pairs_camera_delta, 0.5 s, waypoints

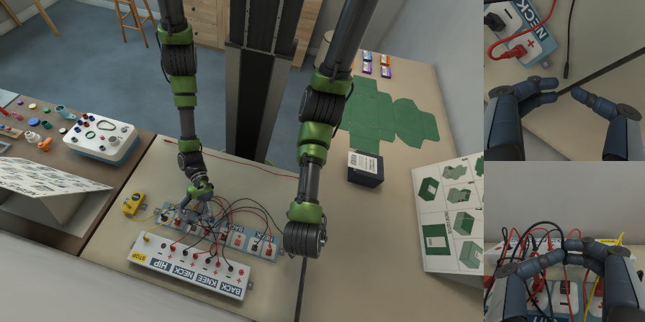R -166 200 705, -20 84 -51, -97 -23 0, 0, tips 0 -8 126, 12 8 131, -12 9 130. L 183 268 719, -6 55 84, 81 -46 36, 17, tips 0 18 129, 12 -16 131, -12 -16 131. Base. Camera 810, 6 -52 -85

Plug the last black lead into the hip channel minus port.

R: position x=+0 y=+3 z=+3 rotation rx=+0.8 ry=+0.3 rz=+0.1 thumb thumb_x=+0 thumb_y=+16 thumb_z=-12 index index_x=+0 index_y=-17 index_z=-12 middle middle_x=+0 middle_y=-16 middle_z=-11 | L: position x=+1 y=+0 z=+0 rotation rx=+1.3 ry=+0.2 rz=+0.1 grip=+1 thumb thumb_x=+0 thumb_y=+1 thumb_z=+0 index index_x=+0 index_y=-1 index_z=+0 middle middle_x=+0 middle_y=-1 middle_z=+0 | base forward=+0 left=+0 turn_left=+0.0
